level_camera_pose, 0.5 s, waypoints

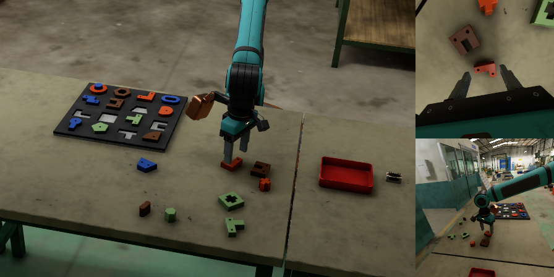R 137 994 1448, -1 100 0, -59 0 -81, 66. Camera 1040, 3 55 84, 100 -6 0
R534748612499600500441500419066

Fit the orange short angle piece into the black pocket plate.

R534755612
